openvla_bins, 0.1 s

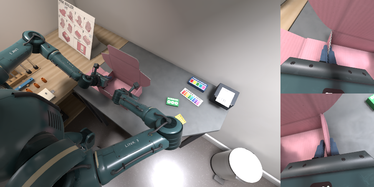R -35 22 839, 31 3 95, 83 49 -28, 18. L -206 -107 909, 43 -21 88, 82 49 -29, 2. Base. Camera 1594, 0 -50 -87

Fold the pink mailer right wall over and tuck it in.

127 128 128 128 128 128 22 128 128 128 128 128 128 0 128 128 128
